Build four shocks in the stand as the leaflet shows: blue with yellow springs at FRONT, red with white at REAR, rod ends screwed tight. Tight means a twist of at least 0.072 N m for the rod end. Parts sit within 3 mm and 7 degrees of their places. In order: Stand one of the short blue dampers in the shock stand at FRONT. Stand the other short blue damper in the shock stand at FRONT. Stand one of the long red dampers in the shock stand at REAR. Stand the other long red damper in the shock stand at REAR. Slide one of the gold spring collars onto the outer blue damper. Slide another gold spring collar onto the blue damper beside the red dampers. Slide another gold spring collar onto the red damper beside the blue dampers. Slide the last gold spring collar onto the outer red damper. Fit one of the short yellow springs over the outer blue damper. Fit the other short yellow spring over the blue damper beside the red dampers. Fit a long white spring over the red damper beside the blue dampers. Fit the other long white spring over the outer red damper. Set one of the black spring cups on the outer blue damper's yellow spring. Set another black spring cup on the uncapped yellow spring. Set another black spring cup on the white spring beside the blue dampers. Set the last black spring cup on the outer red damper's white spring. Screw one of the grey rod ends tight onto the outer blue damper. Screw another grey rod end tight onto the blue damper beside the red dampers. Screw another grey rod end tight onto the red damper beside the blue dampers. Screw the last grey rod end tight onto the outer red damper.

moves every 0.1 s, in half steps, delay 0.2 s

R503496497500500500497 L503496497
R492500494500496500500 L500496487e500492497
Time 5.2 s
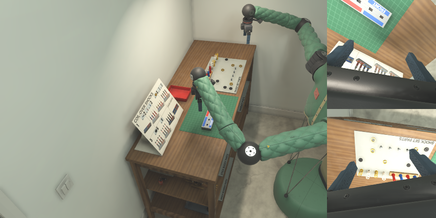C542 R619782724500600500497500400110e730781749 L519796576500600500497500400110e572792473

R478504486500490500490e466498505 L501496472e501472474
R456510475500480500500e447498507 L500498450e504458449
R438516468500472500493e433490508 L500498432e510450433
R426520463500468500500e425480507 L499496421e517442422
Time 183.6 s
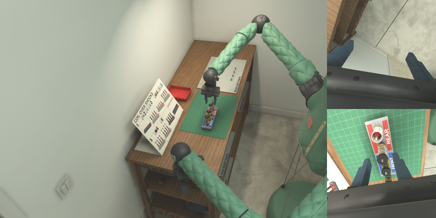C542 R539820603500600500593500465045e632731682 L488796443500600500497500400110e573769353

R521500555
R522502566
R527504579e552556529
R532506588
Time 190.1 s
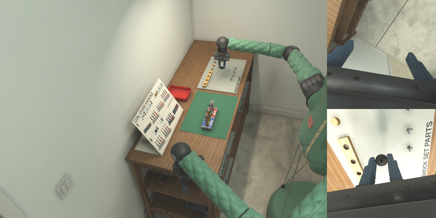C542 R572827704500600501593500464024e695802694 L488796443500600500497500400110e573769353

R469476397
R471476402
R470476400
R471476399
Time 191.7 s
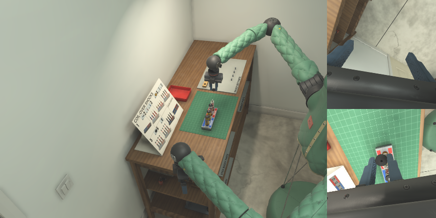C542 R546811623500600501593500464024e652742691 L488796443500600500497500400110e573769353

R490502462
R493510471
R496506483
R500500494
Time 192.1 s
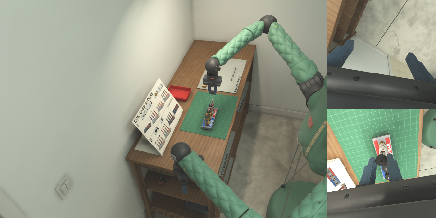C542 R543810615500600500593500464024e645735687 L488796443500600500497500400110e573769353

hold
hold
R504510498e483506496
R503524497
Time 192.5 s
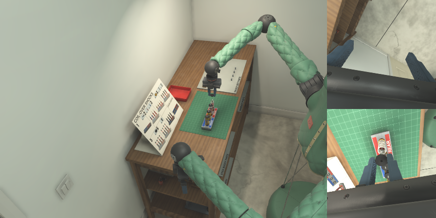C542 R542812612500600500593500464024e643734686 L488796443500600500497500400110e573769353

R503530497
R503524497
R504518498
R504512498
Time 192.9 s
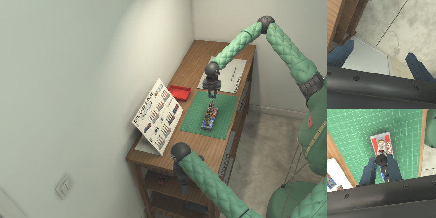C542 R542817612500600500593500464024e642736687 L488796443500600500497500400110e573769353

R504510498
R501512498
R501514498
R501512498
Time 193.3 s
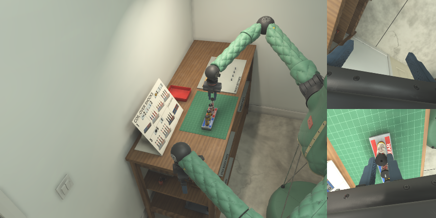C542 R543821612500600500593500464024e641737687 L489796443500600500497500400110e573769353

R501506498
hold
hold
R504498498500500500521
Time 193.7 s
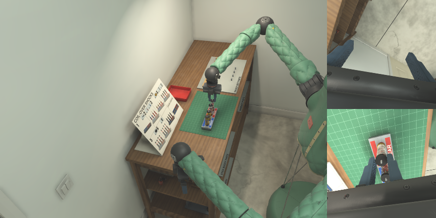C542 R542824612500600500593500464024e640737687 L488796443500600500497500400110e573769353

hold
hold
hold
R501496498
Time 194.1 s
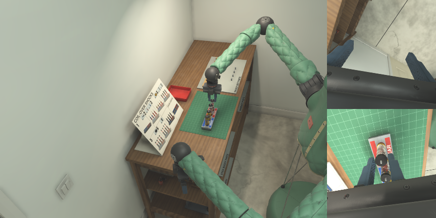C542 R543824612500600500593500464038e640737687 L488796443500600500497500400110e573769353

hold
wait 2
R506480502
R508466509
R516470521
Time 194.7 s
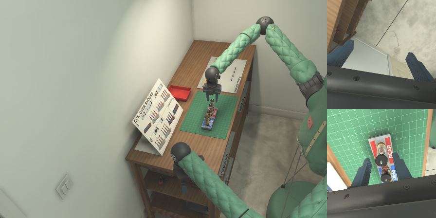C542 R542824612500600500593500464045e640737687 L488796443500600500497500400110e573769353

R526482538500500500503
R529492546
R529500549500500500495e540544521
R536506557
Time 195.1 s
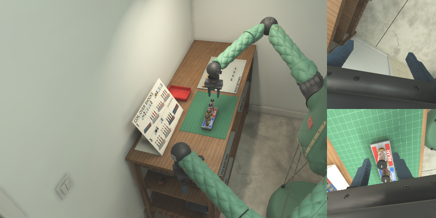C542 R546819619500600500593500465048e648740690 L489796443500600500497500400110e573769353

R542512568
R547512577
R553514585503502500497
R555514589
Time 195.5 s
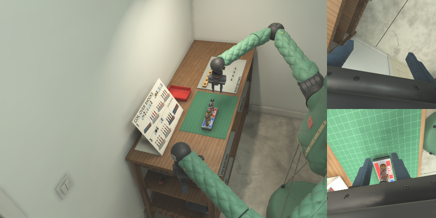C542 R554821632500600499593500465041e662755695 L488796443500600500497500400110e573769353

R555514589
R552514590e566600493
R554514591501500498496e563586488
R555514589e558578484
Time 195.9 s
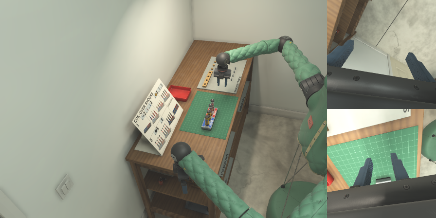C542 R566825653500600500593500464038e681784697 L489796443500600500497500400110e573769353

R554514591e555570482
R549512584502502501500
R546512576502502501497
R541512566501500498507e535504493
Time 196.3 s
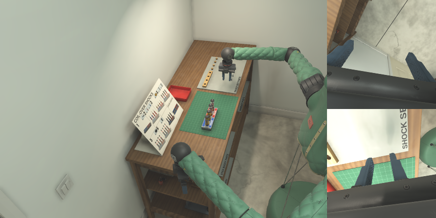C542 R577829672500600499593500464034e696805693 L489796443500600500497500400110e573769353

R534512558e533484499
R533516554e528498495
R531524550
R523528535
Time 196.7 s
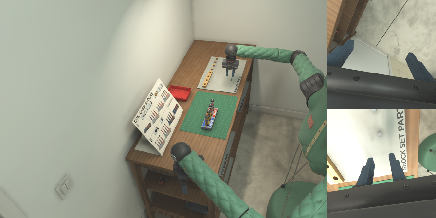C542 R586833687500600499593500463031e706811690 L488796443500600500497500400110e573769353

R516530521
R506516508
R502502501502502501500
hold
